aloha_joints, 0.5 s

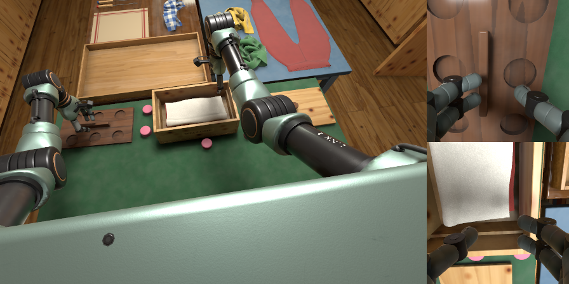R joints 47 -14 48 -9 -96 9, 631 -104 159, 0 0 -100, 100 1 0, 41, tips 0 -30 145, 12 29 147, -12 28 146. L joints 39 20 45 15 -85 -17, 582 429 73, 0 0 -100, -100 5 0, 34, tips 0 26 145, 12 -25 147, -12 -25 147. Torso joints 807. Base. Camera 108 -8 770, 41 -6 -91, -15 -99 0
[0.675, 0.341, 0.779, 0.261, -1.487, -0.290, 0.27, 0.000, 0.026, 0.145, 0.012, -0.025, 0.147, -0.012, -0.025, 0.147, 0.824, -0.240, 0.834, -0.161, -1.669, 0.152, 0.33, 0.000, -0.030, 0.145, 0.012, 0.029, 0.147, -0.012, 0.028, 0.146, 0.807, 0.000, 0.000, 0.000]

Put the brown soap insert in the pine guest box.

[0.667, 0.343, 0.792, 0.267, -1.489, -0.288, 0.27, 0.000, 0.026, 0.145, 0.012, -0.025, 0.146, -0.012, -0.026, 0.147, 0.822, -0.240, 0.838, -0.161, -1.671, 0.151, 0.33, 0.000, -0.030, 0.145, 0.012, 0.029, 0.147, -0.012, 0.028, 0.146, 0.807, 0.016, 0.000, 0.000]
